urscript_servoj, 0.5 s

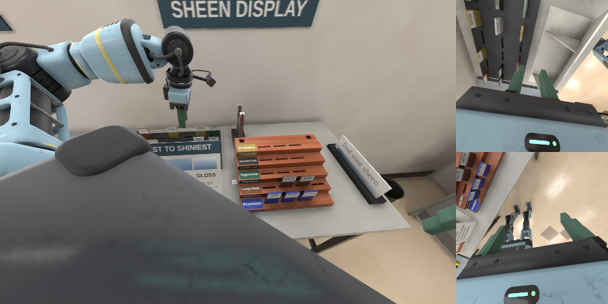R joints 114 56 -80 126 -68 103 -107, 317 -235 344, 0 1 -100, 1 -100 -1, 110. L joints 128 72 -109 115 -79 103 -10, 350 400 290, -9 12 -99, -79 -62 0, 31. Torso joints 515. Base. Head 33 47. Camera 82 44 589, 57 38 -73, 55 -83 0
servoj([1.9983, 0.9824, -1.3915, 2.2047, -1.1863, 1.7989, -1.8680]) # right
rq_move(0) # right
servoj([2.2374, 1.2575, -1.9039, 2.0127, -1.3799, 1.8046, -0.1724]) # left
rq_move(183) # left
set_torso([0.515])
set_base([0.000, 0.000, 0.0000])
set_head([0.5845, 0.8232])

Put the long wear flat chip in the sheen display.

servoj([1.9957, 0.9818, -1.3936, 2.2032, -1.1882, 1.7985, -1.8696]) # right
servoj([2.1173, 1.5353, -1.9665, 1.9644, -1.6480, 1.7577, -0.4889]) # left
set_base([0.000, 0.000, 0.0001])
